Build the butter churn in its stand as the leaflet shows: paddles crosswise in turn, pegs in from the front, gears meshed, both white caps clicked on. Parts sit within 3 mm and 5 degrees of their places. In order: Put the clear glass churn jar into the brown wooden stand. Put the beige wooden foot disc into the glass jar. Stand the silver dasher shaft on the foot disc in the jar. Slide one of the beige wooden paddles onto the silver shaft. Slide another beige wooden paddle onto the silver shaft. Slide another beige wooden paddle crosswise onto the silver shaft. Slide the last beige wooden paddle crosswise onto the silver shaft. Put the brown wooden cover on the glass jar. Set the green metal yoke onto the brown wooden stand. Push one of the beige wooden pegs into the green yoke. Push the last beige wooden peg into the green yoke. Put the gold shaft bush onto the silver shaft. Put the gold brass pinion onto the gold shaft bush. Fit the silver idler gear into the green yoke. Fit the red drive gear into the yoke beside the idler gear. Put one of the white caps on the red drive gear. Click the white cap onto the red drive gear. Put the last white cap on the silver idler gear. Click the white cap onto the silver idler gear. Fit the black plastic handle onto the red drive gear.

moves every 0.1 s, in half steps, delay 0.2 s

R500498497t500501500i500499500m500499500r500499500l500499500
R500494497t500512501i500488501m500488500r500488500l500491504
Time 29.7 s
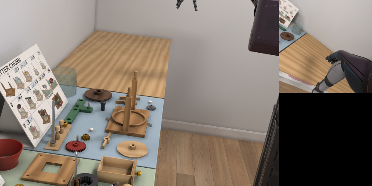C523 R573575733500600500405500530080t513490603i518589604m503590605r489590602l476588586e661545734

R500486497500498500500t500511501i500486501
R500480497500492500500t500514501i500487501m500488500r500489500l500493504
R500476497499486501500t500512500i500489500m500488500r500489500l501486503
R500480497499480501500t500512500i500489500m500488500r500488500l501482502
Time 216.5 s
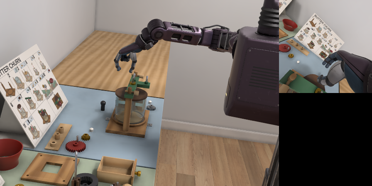C523 R495618580496600503403495524034t513516605i520563606m505562606r492534555l482533550e582585589

R447576448499520499500t500499501m500501501r500500501
R450580451499520499500m500502501r500500501l500500501
R451584453500518500500
R452586451500518500500t500499500
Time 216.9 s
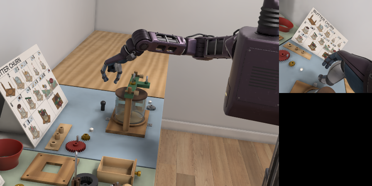C523 R483631569498600502407497537028t513519604i520560605m505560606r491534555l482533549e568595582

R455588451499520499500
R461586451499520499500
R465590450500520500500
R469584454500518500500e460538439
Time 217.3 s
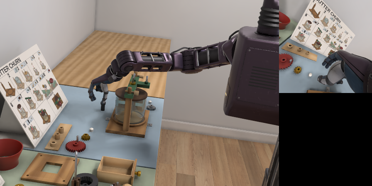C523 R473649560499600501413499550030t513518605i520560605m505561606r492534556l482533550e556606570

R475574463500516500500e467528446
R483558474500512500500
R493538484500506500500
R499520493
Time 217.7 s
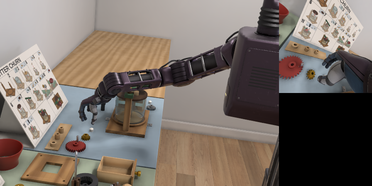C523 R466666551500600500420500560030t513518605i520560605m505561606r492534556l482533550e549613558

hold
R501500499
hold
hold
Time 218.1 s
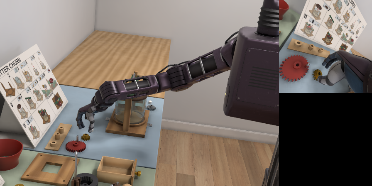C523 R466670550500600500421500562030t513518605i520560605m505561606r492534556l482533550e548614557

hold
hold
hold
R503498500
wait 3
R501510499
R504520501
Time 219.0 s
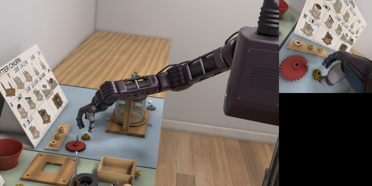C523 R466669550500600500421500562030t513518605i520560605m505561606r492534556l482533550e549614557

R504528501500502500500
R503528500t500506500i500495500m500494500
R501522499
R501514499t500506500i500495500m500494500
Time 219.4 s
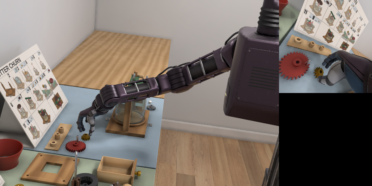C523 R466675551500600500422500562028t513519605i520560605m505560606r492534556l482533550e549615555

Rt500505500i500495500m500494500
Rt500504500i500495500m500495500
Rt500500499i500494500m500495500
R501502499t500502499i500499499m500498499
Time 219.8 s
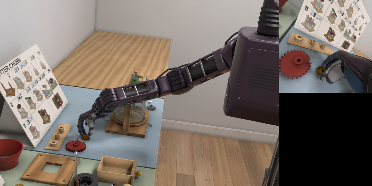C523 R466677551500600500422500562016t513524605i520553606m505553606r492534556l482533550e549616554

Rt501509498i499497499m500497499r500500499l500500499
Rt501516496i499496498m500496498r500500497l501500498
Rt502519494i499494498m500494497
R501494499t501517495i499493498l501500498
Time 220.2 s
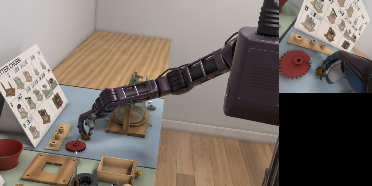C523 R466677551500600500422500562014t513525605i520552605m505551605r492534555l482533549e549616554

R503484500m499493497r500500498l501500498
R506464506i498492498r500500498
R513440510r500500498l500500498
R522420517
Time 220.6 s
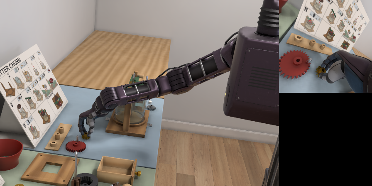C523 R467673552500600500422500562012t513527604i521552605m505552605r492534552l483533547e550615556

R528406526500498500500r500500498l500500498e526464558
R535400533e529454564
R539402537500498500500e530438568
R543404542r500501498l500501499e533420571
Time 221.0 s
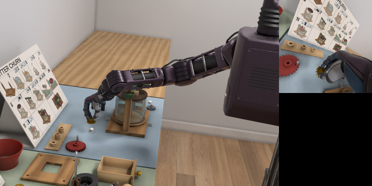C523 R472656557500600500421500562012t513527604i520552606m504552605r492533550l482533545e555608567

R548408546500498500500e537410570
R552412547e546406564
R555414550e552408556
R557418556500498497500e559416546
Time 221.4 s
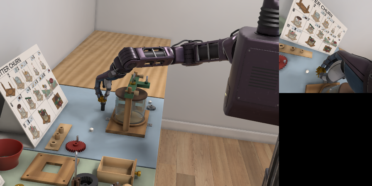C523 R482637567499600500421499561012t513527604i520552606m504552605r492534548l482534544e563591582

R562428557i499492497r500501499l500501499e570434538
R566442562e580450531
R570464566
R567484566500498500500
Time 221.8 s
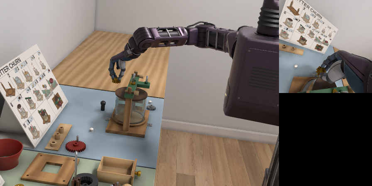C523 R494622579500600501420499560012t512527604i520552605m504552605r492535548l482535543e577577590

R557504556
R541512539
R522514520
R508510509
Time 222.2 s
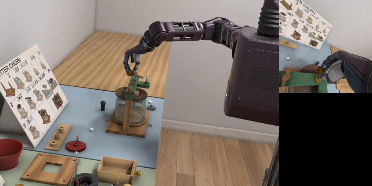C523 R506622591500600500419499559012t512527604i521552605m504552605r492535547l482535543e591574592

hold
hold
hold
hold
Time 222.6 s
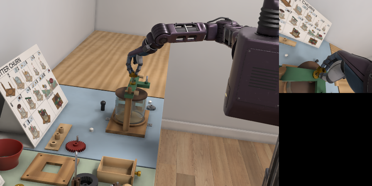C523 R507623592500600500419500559012t512527604i521552605m504552605r492535547l482535543e593574592

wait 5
R500500497499500501500
R501504499499500504500
R503506500
R501508499
R500510497
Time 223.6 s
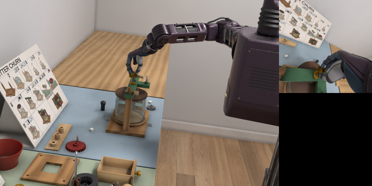C523 R507624593498600500419499559012t512527604i521552605m504552605r492535547l482535543e594574592

R500510497
R500510497
R500510497
R500510497
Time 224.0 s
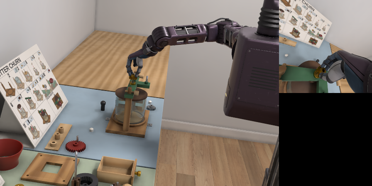C523 R507626593498600500419498559012t512527604i521552605m504552605r492535547l482535543e594574592

R500510497
R500510497
R500510497
R501506499i498491497r499501499
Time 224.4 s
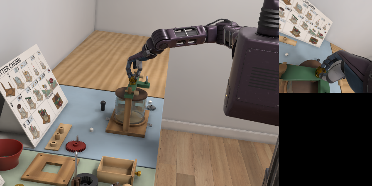C523 R507629593498600500419499559012t512527604i521552605m504552605r492535547l482535543e593575592

hold
R500500497
hold
hold
Rt501511497i498494498m500494498
